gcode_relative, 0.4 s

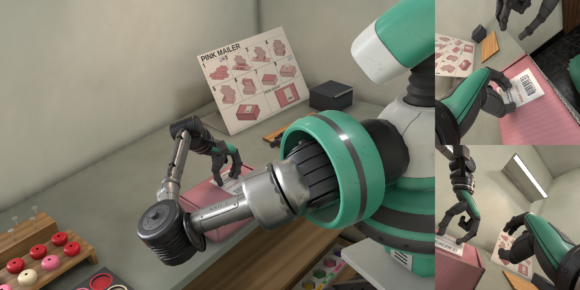R 416 66 151, 90 23 -38, 37 9 93, 40, tips 15 19 124, 24 74 126, 7 74 125, -10 40 66, -22 39 59. L 475 199 89, 0 0 -100, -35 94 0, 33, tips 14 -23 124, 24 -71 125, 7 -70 125, -10 -40 66, -21 -39 60. Base. Camera -503 613 808, 80 -33 -50, -42 -90 -9

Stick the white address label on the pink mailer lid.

T1 G91 G1 X0.0 Y0.0 Z0.0 A0.0 B0.0 C0.0 S72.1
T1 M100 (thumb) -0.1 -13.2 -0.2
T1 M100 (index) 0.0 13.3 0.0
T1 M100 (middle) 0.0 13.3 0.1
T2 G91 G1 X20.5 Y0.9 Z2.7 A0.0 B-0.1 C-1.7 S42.1
T2 M100 (thumb) 0.3 1.0 1.1
T2 M100 (middle) -0.4 -1.1 0.9
